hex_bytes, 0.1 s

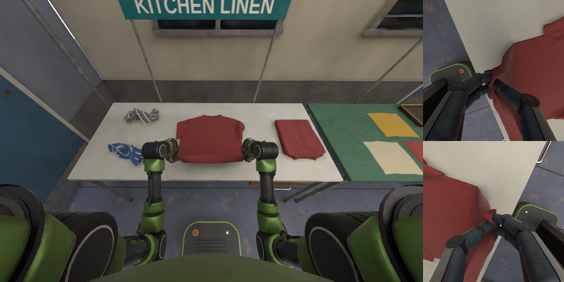R 194 700 385, 4 99 14, 42 11 -90, 0, tips 0 -8 144, 12 4 147, -12 6 145. L -206 700 384, -4 99 13, 41 -10 91, 0, tips 0 5 144, 12 -9 147, -12 -10 145. Base. Head 0 55. Camera 1672, 0 82 57, 100 0 0

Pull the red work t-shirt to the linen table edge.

7FA8188297EB7F880CFFF8008008008008008008008008007EF7EE8298137F7801FFF800800800800800800800800800800800800800800
